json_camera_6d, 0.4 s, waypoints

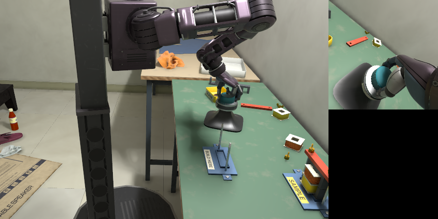R 250 -46 1092, -3 89 45, 99 9 -11, 48, tips 3 9 104, 21 68 105, 6 71 104, -8 34 52, -17 33 47. Base. Camera 1338, 4 -89 -44
{"arm": {"position": [0.250, -0.046, 1.092], "rotation": [0.142, -0.445, 0.884, 0.989, 0.093, -0.112], "gripper": 0.048, "thumb": [0.003, 0.009, 0.104], "index": [0.021, 0.068, 0.105], "middle": [0.006, 0.071, 0.104], "ring": [-0.008, 0.034, 0.052], "little": [-0.017, 0.033, 0.047]}, "base": [0.000, 0.000, 0.000]}

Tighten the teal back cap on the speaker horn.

{"arm": {"position": [0.253, -0.044, 1.091], "rotation": [0.166, -0.442, 0.881, 0.986, 0.101, -0.135], "gripper": 0.033, "thumb": [0.016, 0.055, 0.087], "index": [0.018, 0.046, 0.100], "middle": [0.004, 0.045, 0.098], "ring": [-0.008, 0.033, 0.049], "little": [-0.017, 0.033, 0.044]}, "base": [0.000, 0.000, 0.000]}
